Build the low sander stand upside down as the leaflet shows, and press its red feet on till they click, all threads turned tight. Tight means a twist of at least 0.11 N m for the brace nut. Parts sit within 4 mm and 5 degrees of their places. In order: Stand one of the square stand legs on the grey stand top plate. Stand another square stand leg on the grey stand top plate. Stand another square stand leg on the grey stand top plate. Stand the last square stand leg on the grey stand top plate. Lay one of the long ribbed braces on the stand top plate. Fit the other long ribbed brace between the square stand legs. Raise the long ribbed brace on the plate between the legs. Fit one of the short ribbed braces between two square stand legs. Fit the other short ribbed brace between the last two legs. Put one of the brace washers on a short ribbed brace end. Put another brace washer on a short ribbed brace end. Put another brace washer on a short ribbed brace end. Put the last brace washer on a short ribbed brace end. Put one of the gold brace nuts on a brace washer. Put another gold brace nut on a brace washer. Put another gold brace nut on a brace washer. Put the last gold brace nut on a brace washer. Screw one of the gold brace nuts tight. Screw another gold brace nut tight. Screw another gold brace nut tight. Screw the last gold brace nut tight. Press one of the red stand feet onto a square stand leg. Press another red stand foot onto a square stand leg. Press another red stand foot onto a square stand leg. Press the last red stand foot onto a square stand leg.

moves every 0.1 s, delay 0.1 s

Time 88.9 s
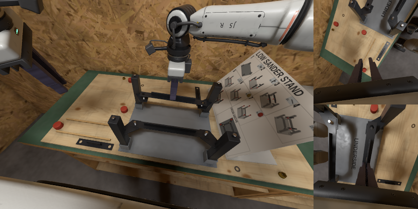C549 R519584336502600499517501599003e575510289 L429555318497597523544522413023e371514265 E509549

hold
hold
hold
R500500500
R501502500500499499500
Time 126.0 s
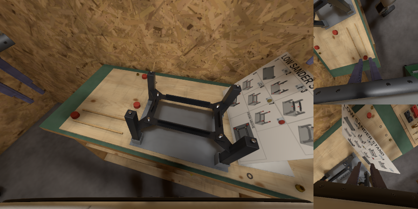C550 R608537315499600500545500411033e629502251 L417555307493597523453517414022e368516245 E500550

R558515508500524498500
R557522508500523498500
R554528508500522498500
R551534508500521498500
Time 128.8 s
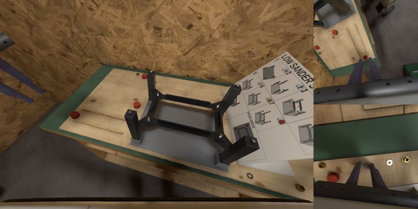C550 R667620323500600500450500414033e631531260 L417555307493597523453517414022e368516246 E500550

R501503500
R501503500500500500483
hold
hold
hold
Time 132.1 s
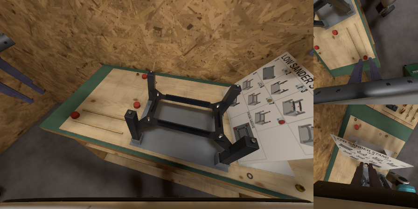C550 R613537328501600500502499400019e624501260 L416555307493597523453517414022e368516245 E500550

R444481505500487501500e479479512
R443484506500487501500
R442488506500487501500e475482514
R441492506500487501500e472481513
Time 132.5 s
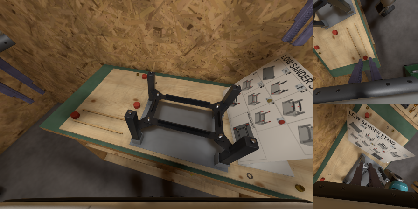C550 R588529331501600500523499403019e614491266 L416555307493597523453517414022e368516245 E500550

R441494505500487500500e470485515
R441498505500486500500e470490517
R441502506500486501500e470493518
R441506506500486501500e469496518
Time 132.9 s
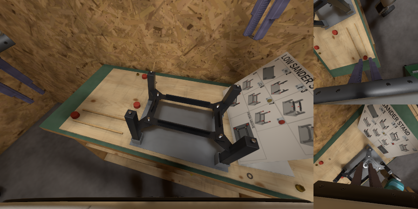C550 R561527333501600499543499410019e601484273 L417555307493597523453517414022e368516245 E500550

R441510506500486501500e467499518
R443515506500487501500
R445520506501487501500
R447526505501487501500
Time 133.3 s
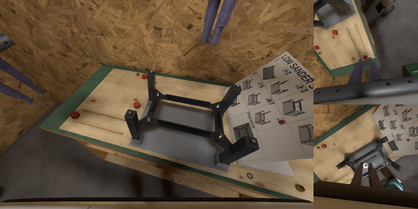C550 R535532336501600499561499420019e585483281 L417555307493597523453517414022e368516245 E500550

R450531505500487501500
R455538505500487501500
R460543504500488501500
R466548503500489500500
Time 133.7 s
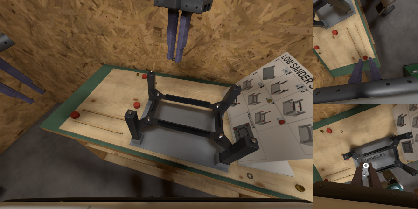C550 R516545338501600499574499433019e572489289 L417555307493597523453517414022e368516245 E500550

R472552502501490500500
R480555502501492501500
R487555502500493501500
R493547501500494501500
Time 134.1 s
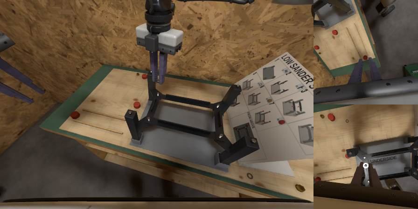C550 R503571339500600499584499446019e564498296 L417555307493597523453517414022e368516245 E500550

R496535500
R499518499500499500500
R500505500
hold
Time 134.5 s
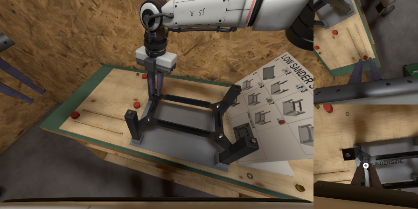C550 R501584339500600499586500450019e563506299 L416555307493597523453517414022e367516245 E500550

hold
hold
hold
R501499500
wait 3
R502502503
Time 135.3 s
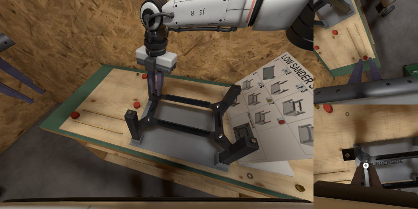C550 R501584339500600499586499450019e563506299 L416555307493597523453517414022e367516245 E500550

R504504506
R505505507
R504505506
R502504504
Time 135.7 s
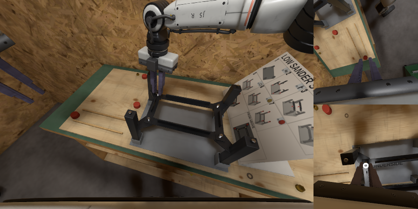C550 R503585341500600499586499450019e564507299 L416555307493597523453517414022e367516245 E500550

R500503502
R500503500
R500505500
R500506500
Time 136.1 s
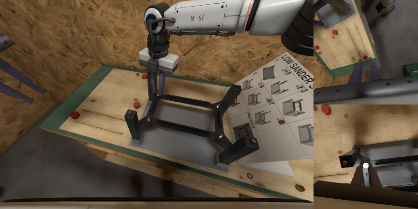C550 R503587342500600499586499450019e564508300 L417555307493597523453517414022e368516245 E500550

R500507500
R500505500
hold
hold
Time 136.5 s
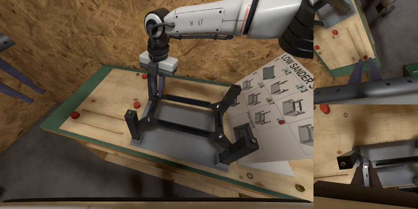C550 R503589342500600499586499450019e564509300 L417555307493597523453517414022e368516245 E500550

R500500500500500500510
R500500500500500500508
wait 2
R500498500
R500490500
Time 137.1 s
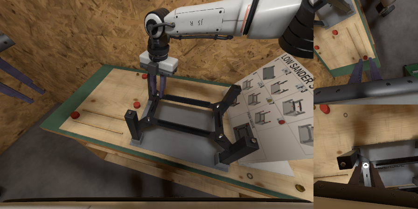C550 R503589342500600499586499450027e564509300 L417555307493597523453517414022e368516245 E500550

R504482499
R522478492502499500500
R542478484503499499500
R551477480503499499500
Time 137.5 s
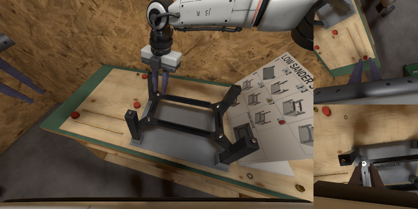C550 R507583340500600501587500450027e569505298 L417555307493597523453517414022e368516245 E500550

R552477479503499499500
R551477480503499498500
R552477480504498498500
R552477480504498498500
